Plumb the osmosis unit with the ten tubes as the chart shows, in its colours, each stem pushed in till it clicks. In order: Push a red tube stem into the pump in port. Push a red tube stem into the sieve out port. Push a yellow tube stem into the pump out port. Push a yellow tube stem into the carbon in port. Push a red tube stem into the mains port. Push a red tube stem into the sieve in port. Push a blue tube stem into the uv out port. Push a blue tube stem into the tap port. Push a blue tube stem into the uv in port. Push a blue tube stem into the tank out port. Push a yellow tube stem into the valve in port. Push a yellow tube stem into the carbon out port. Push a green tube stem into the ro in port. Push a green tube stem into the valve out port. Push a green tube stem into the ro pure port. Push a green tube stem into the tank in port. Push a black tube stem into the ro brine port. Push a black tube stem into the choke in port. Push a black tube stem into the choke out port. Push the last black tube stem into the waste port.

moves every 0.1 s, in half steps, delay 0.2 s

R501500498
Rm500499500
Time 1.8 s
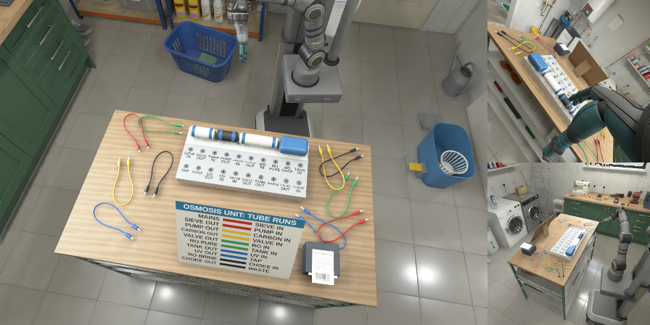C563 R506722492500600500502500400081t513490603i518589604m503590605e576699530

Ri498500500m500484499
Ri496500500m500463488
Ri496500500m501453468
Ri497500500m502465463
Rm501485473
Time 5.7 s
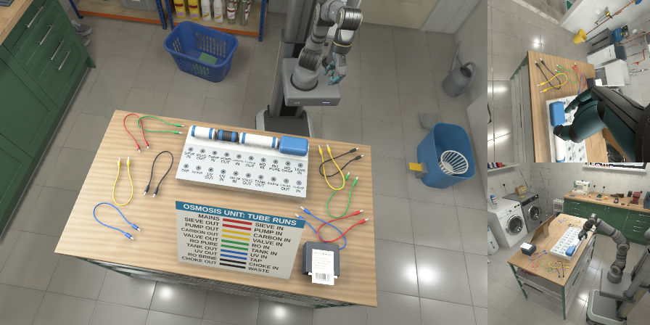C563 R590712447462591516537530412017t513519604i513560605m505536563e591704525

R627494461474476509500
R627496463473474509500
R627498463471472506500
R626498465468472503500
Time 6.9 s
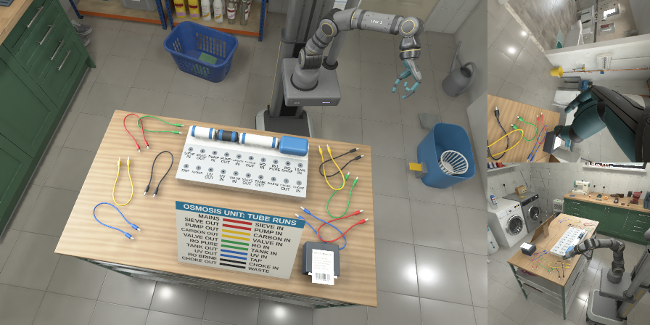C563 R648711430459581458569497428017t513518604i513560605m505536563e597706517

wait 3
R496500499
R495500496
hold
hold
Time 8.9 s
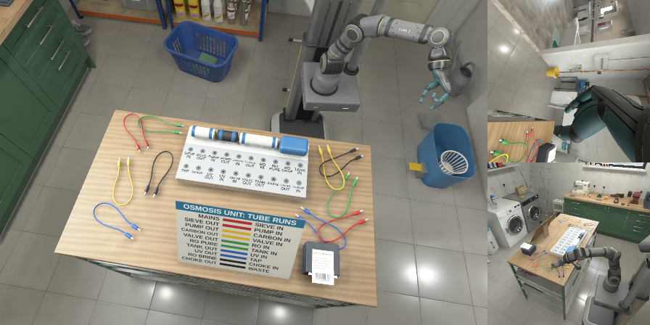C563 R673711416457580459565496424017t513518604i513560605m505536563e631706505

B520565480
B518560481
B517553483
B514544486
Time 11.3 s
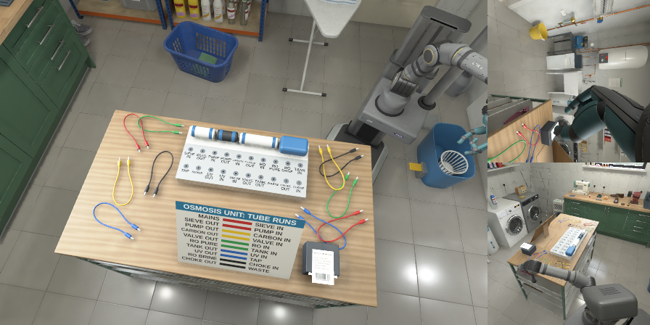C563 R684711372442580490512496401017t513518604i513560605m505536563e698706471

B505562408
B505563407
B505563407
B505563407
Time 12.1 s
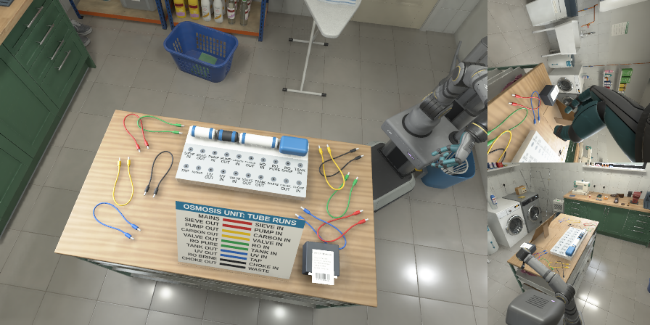C563 R655711362444580519463496407017t513518604i513560605m505536563e715706442

B504554419
B504552423
B503549428
B503545434
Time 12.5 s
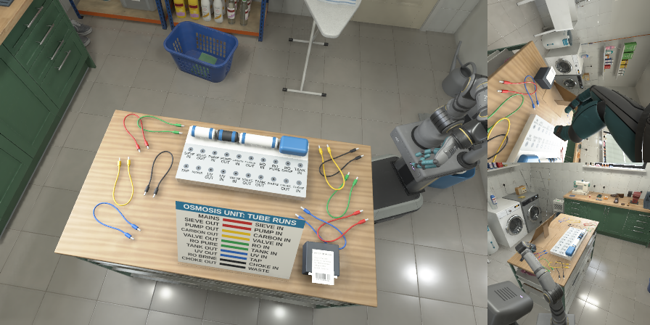C563 R640711363450580532442496418017t513518604i513560605m505536563e717706428

B502541439
B502537445
B502533451
B501529458
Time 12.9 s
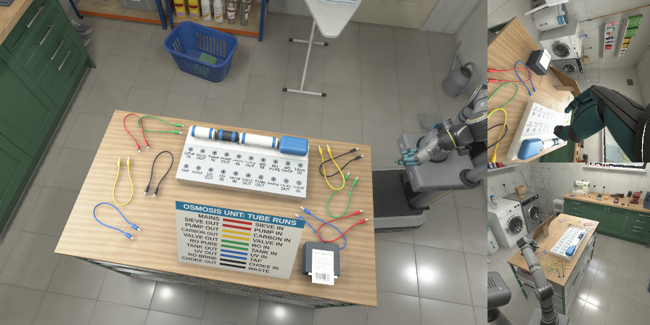C563 R629711366456580540429496430017t513518604i513560605m505536563e717706416

B501524465
B500519473
B500513480
B500508487
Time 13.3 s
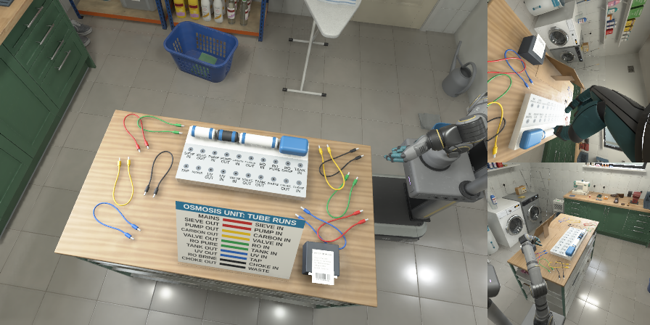C563 R623711369461580545421496439017t513518604i513560605m505536563e716706409

B500504494
B500505499
B500510501
B500518500
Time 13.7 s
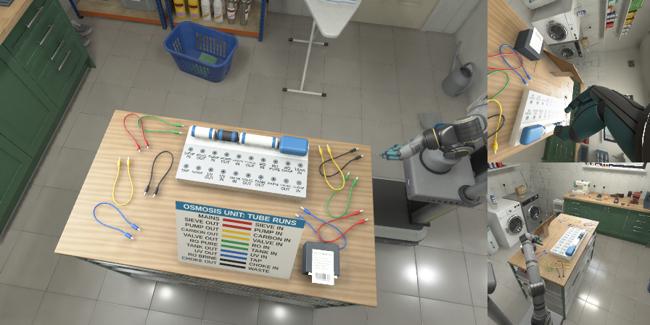C563 R621711370463580546419496441017t513518604i513560605m505536563e715706408

B500525500
B500532500
B500539500
B500546499
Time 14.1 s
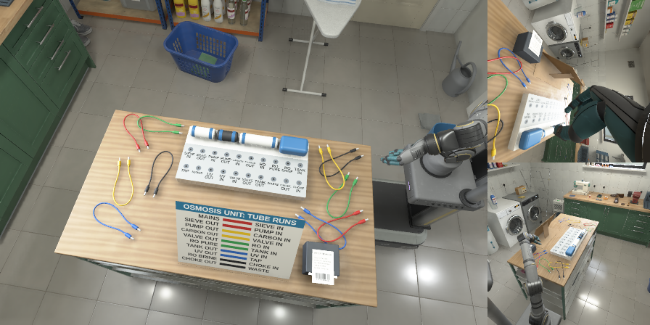C563 R620711362462580546419496441017t513518604i513560605m505536563e714706399

B500552499
B500557499
B500562499
B500566499
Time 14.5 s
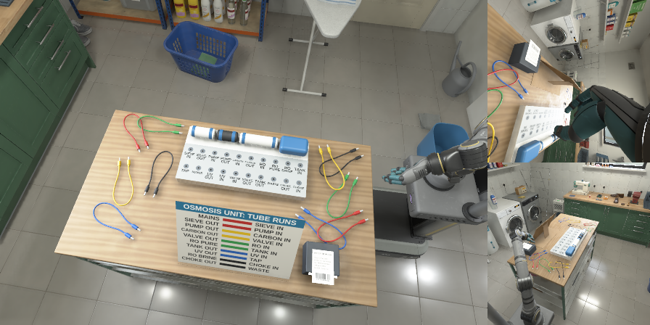C563 R618711344463580546419496441017t513518604i513560605m505536563e711706379

B500571499
B500574499
B500577499
B500578499
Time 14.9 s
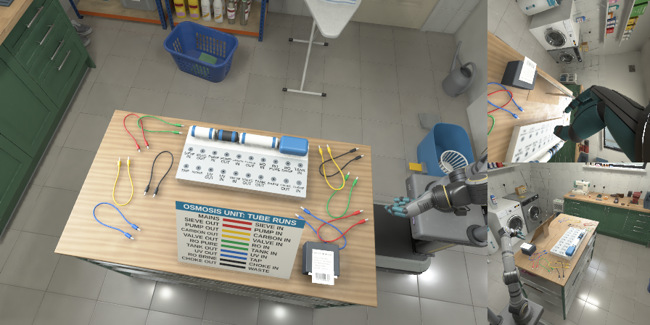C563 R614711318463580546419496441017t513518604i513560605m505536563e708706352

B500579499
B500580499
B500580499
B500579499
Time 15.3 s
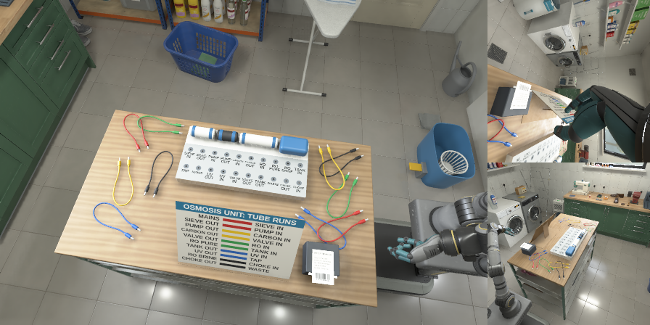C563 R609711287463580546419496442017t513518604i513560605m505536563e703706321

B500576499
B500574499
B500571499
B500568499
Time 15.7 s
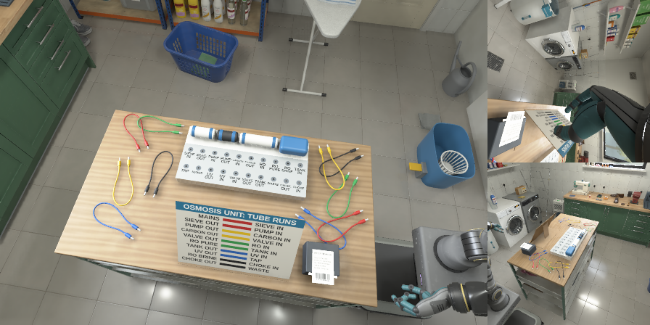C563 R605711257463580547419496442017t513518604i513560605m505536563e699706291

B500564499
B500559499
B500553500
B500547500
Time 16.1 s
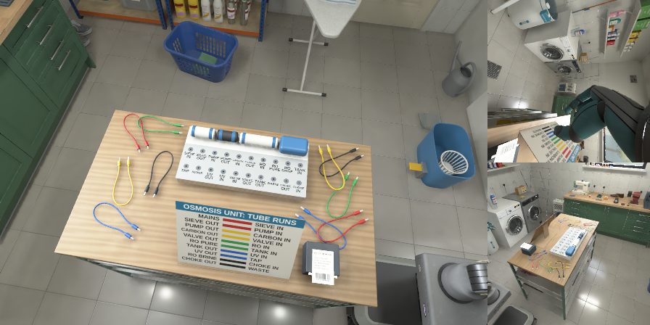C563 R601711231463580547419496442017t513518604i513560605m505536563e695706265

B501540500
B501534499
B500527499
B499520499
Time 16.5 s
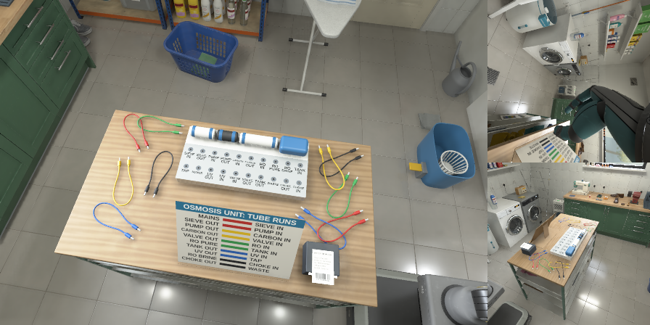C563 R598711213463580547419496442017t513518604i513560605m505536563e692706249

B500512500
hold
B500503496
B500506490
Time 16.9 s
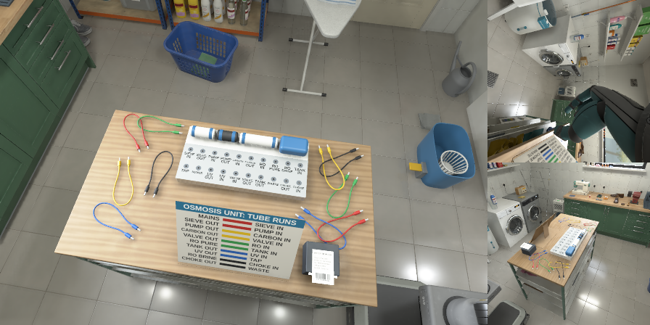C563 R597711206463580547418496442017t513518604i513560605m505536563e692706243

B500512482
B500517475
B500521468
B501525461
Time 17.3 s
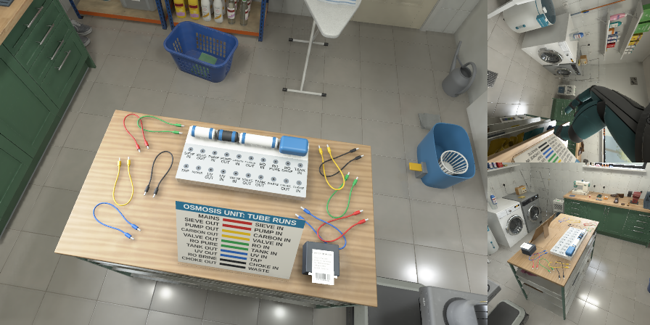C563 R595711208465580548417496445017t513518604i513560605m505536563e691706241

B502530454
B502534447
B502538441
B502542435
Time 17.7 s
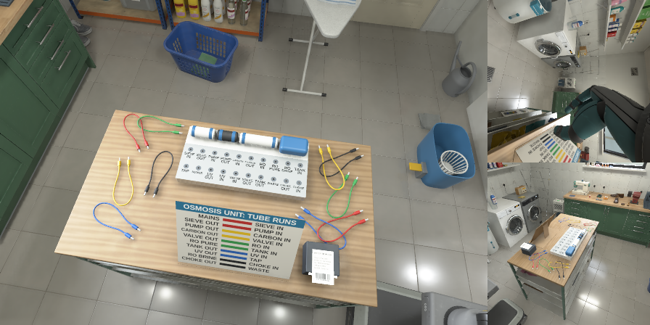C563 R590711212470580551411496455017t513518604i513560605m505536563e688706234

B503545430
B503548425
B504551421
B504554417
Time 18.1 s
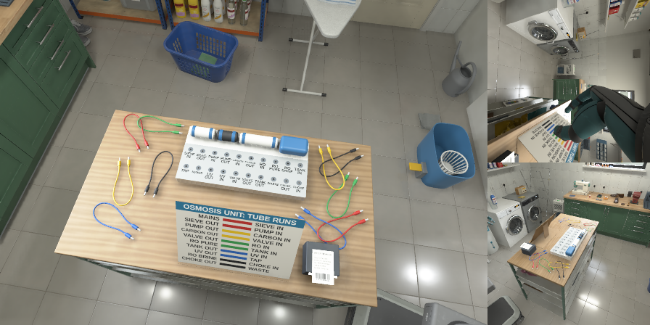C563 R582711220480580556404496472017t513518604i513560605m505536563e682706224

B504556414
B504557412
B505558410
B505559408
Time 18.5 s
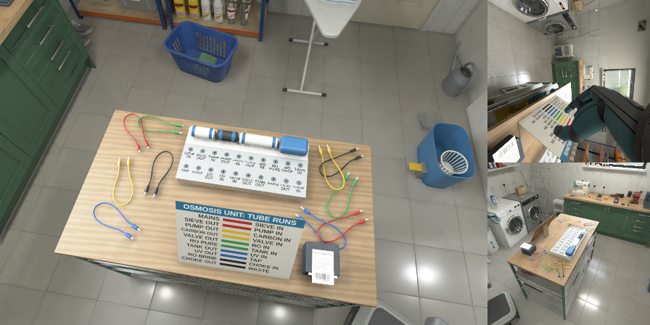C563 R574711233494580559400496494017t513518604i513560605m505536563e672706213

B505560407
B505560407
B505559408
B505559409
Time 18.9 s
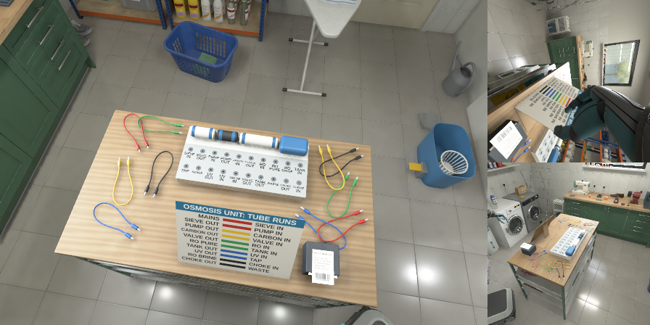C563 R570711248509580559402496520017t513518604i513560605m505536563e659706204

B505558410
B505556412
B504554416
B504552419
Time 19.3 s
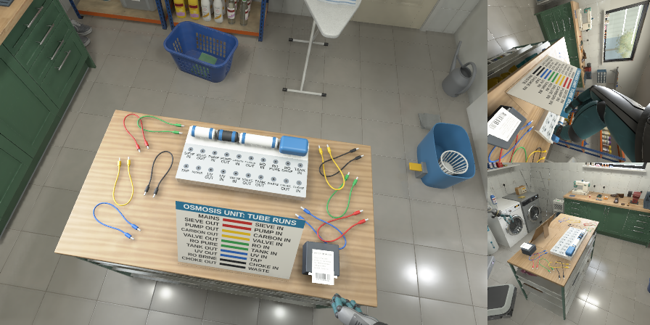C563 R568711264523580555410496543017t513518604i513560605m505536563e645706199

B504550423
B503547427
B502544433
B502540438
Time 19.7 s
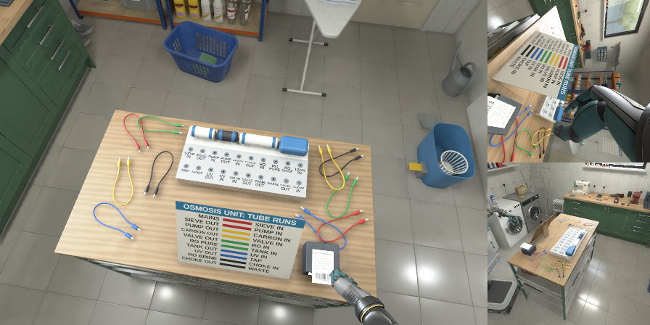C563 R571711278534580548422496562017t513518604i513560605m505536563e632706198

B502536444
B502532450
B501528457
B501524463
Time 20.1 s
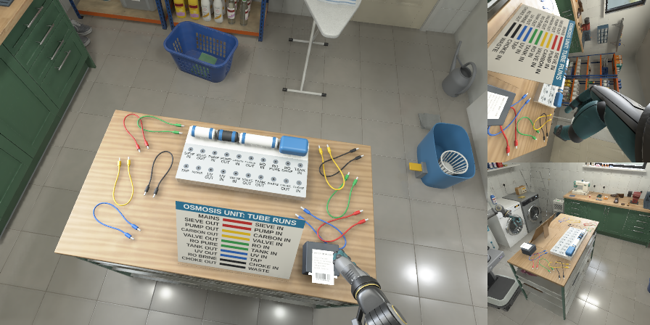C563 R575711288542580542433496574017t513518604i513560605m505536563e622706199

B501519470
B501514478
B500509486
B500505493
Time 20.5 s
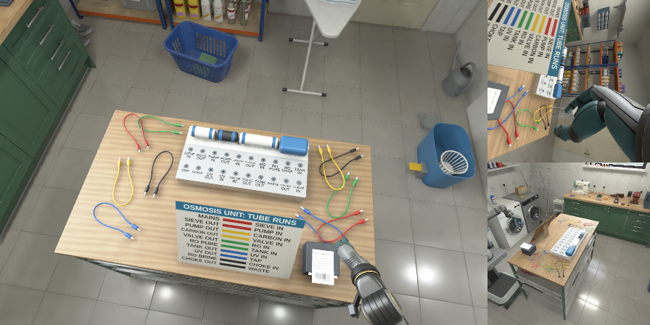C563 R578711294546580538441496581017t513518604i513560605m505536563e617706200

B503507498
B509516500
B517530501
B525542501
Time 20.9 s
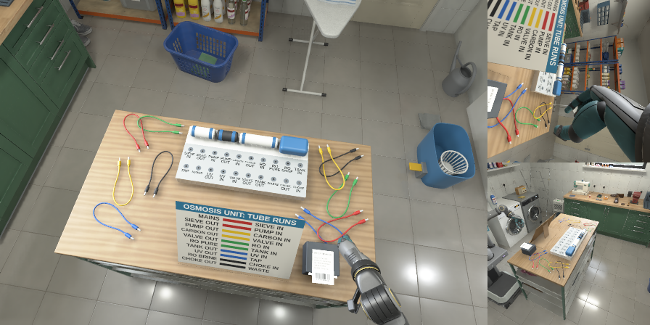C563 R578711295547580537442496582017t513518604i513560605m505536563e614706202

B530550501
B532554500
B531553500
B528548501
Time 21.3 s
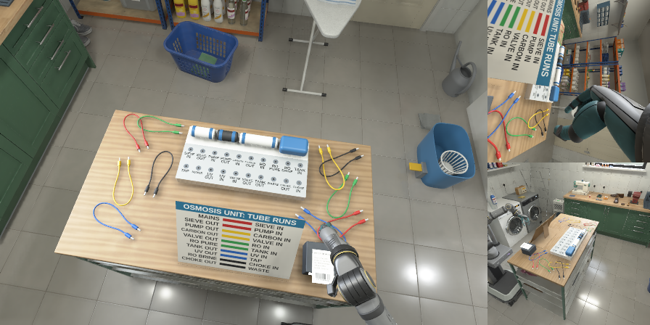C563 R563711308547580537442496582017t513518604i513560605m505536563e597706215

B522539501
B515527500
hold
hold
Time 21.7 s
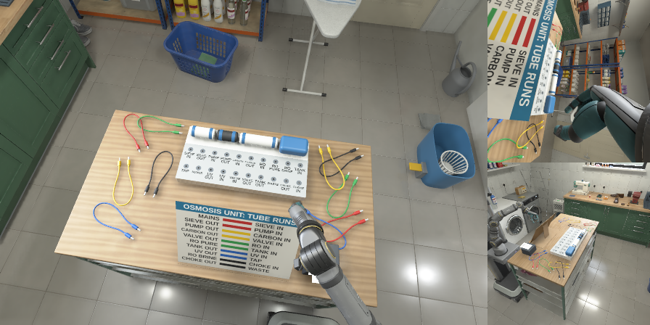C563 R546711321547580537442496581017t513518604i513560605m505536563e582706227

hold
hold
hold
hold
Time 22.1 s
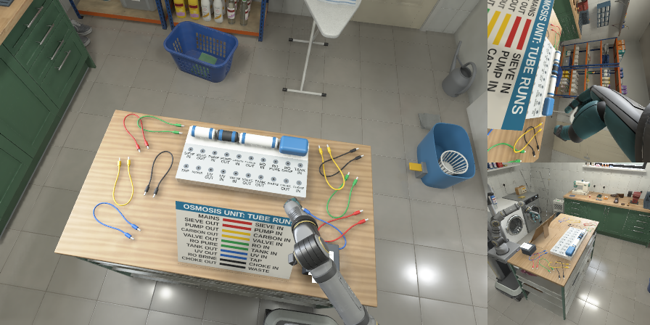C563 R545711322547580537442496582017t513518604i513560605m505536563e582706227

hold
R488506492497500503500
R471514484494500507500
R447526473488502511500
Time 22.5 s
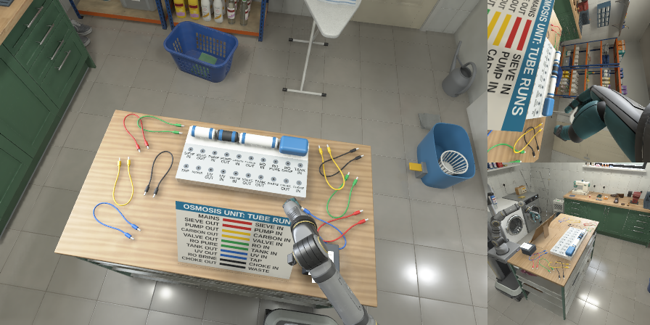C563 R544711322546581537442496582017t513518604i513560605m505536563e582706227

R433532464485502515500
R422538459483504516500
R419538456484504514500
R417540456484504512500
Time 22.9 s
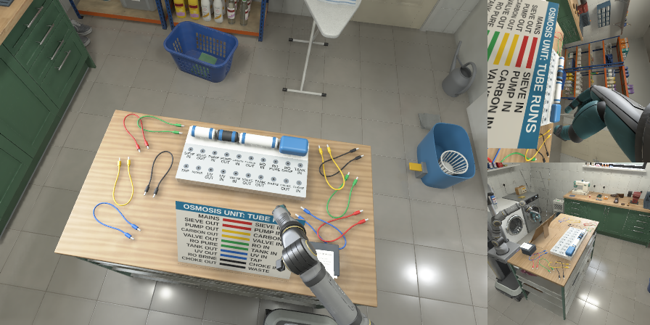C563 R533717315540587530444498582017t513518604i513560605m505536563e580707229

R419540456484504512500
R428536461487504511500
R439530466490504507500
R453522474492504506500
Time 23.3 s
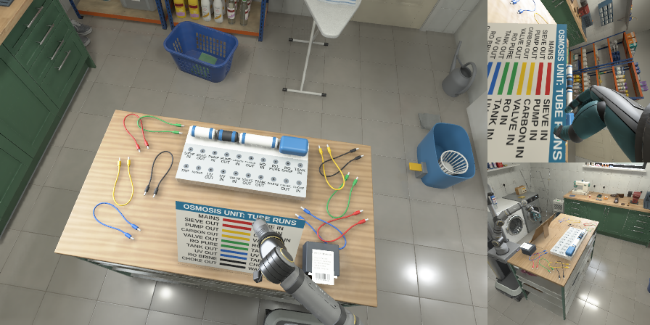C563 R519724307535591520446502584017t513518604i513560605m505536563e576709232

R466516480
R482510489
R493504496499500502500
hold
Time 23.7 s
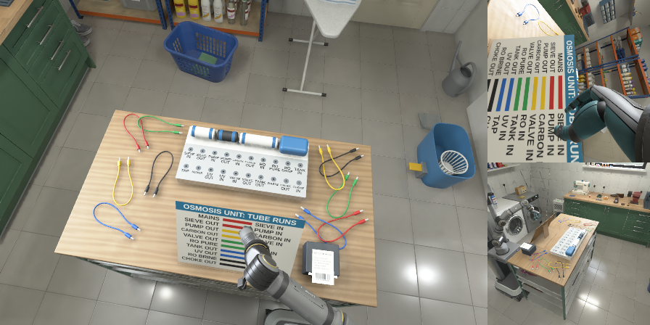C563 R511727303533593516447504585017t513518604i513560605m505536563e573710234

hold
hold
R514494481
R526490460501500498500
R545484430497494489500
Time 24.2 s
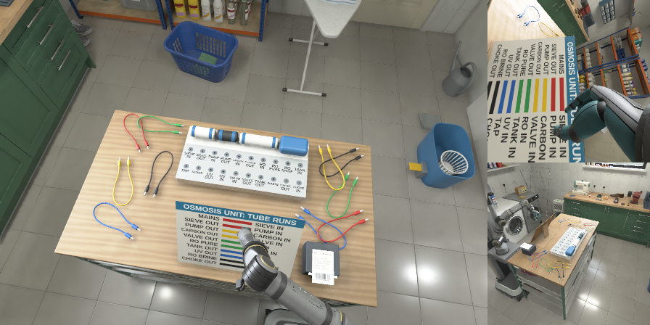C563 R511728303533593516447504585017t513518604i513560605m505536563e573709233

R560484413494488476500
R577488405491482464500
R590492409489480457500
R605500424486476452500
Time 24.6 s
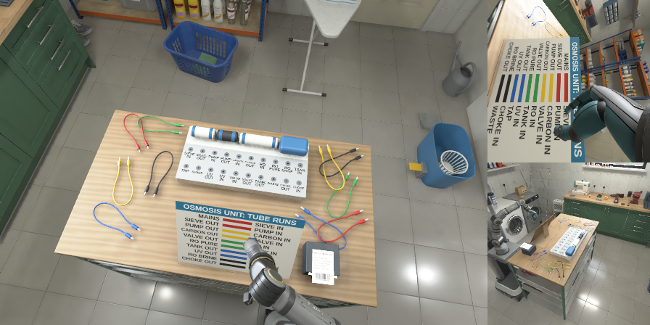C563 R519725291540590517444509582017t513518604i513560605m505536563e579705219

R613506439483474451500
R622514460479472450500
R626520475475472449500
R629526493471470450500
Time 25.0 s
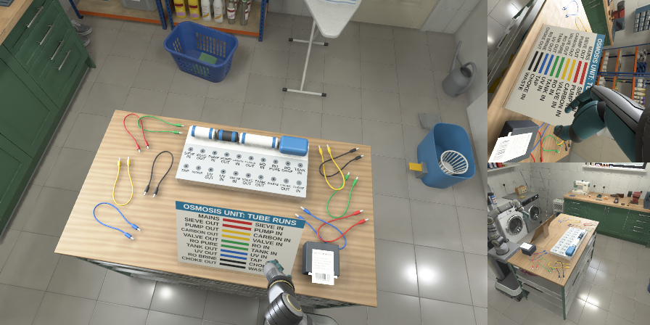C563 R537725278560578518438531572017t513518604i513560605m505536563e582705201

R627530505469468450500
R626534517466466451500
R621536526464466452500
R617538533461466456500
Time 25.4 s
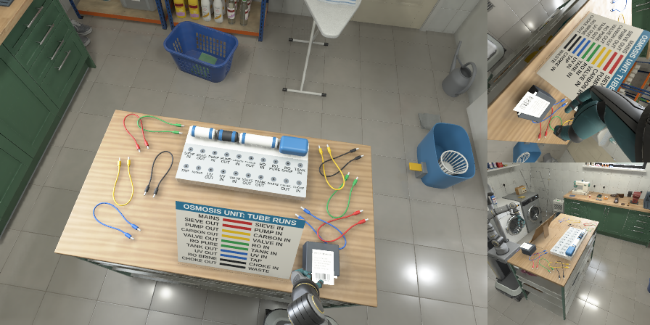C563 R560729276578560520440560553017t513518604i513560605m505536563e584706195

R614538539460466457500
R611538542458466459500
R606538545457466461500
R601538547455466462500
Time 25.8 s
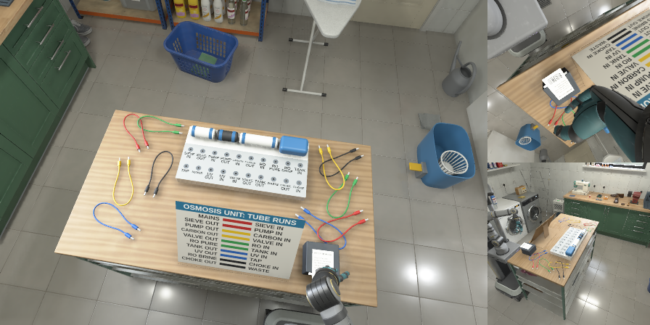C563 R580736282587543526451584524017t513518604i513560605m505536563e585705197

R598538549452468465500
R597538548451468467500
R595538548449468469500
R593538547448468471500
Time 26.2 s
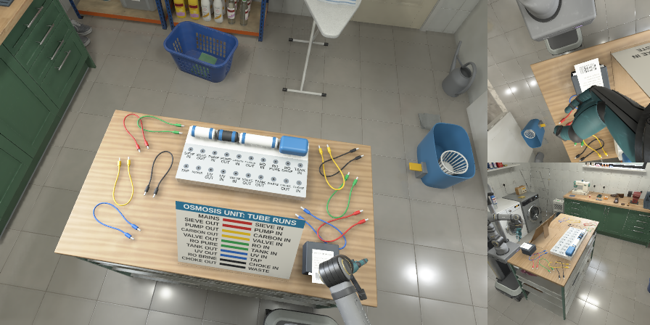C563 R598742290589532533470595490017t513518604i513560605m505536563e585704207

R590538548447470473500
R588538550446472476500
R583540551444472478500
R578542553443472480500
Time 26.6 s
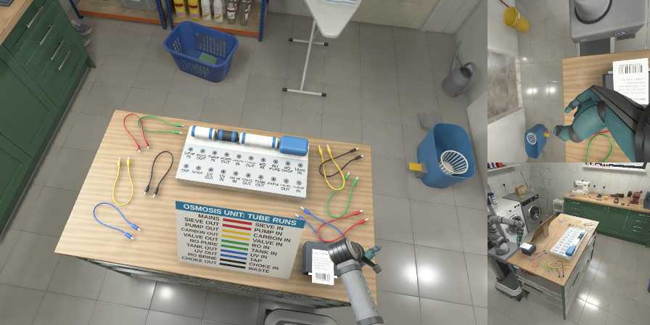C563 R614749299587528541491590457017t513518604i513560605m505536563e585704219

R573544558441474479500
R563548564441476481500
R545552567440478483500
R508552567440478485500
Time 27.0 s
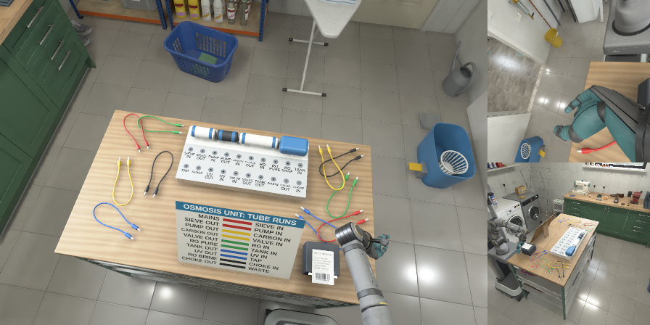C563 R628756309584533544511569428017t513518604i513560605m505536563e587709235

R470548562439480487500
R439544553439480489500
R425542545438484491500
R421544544442486492500
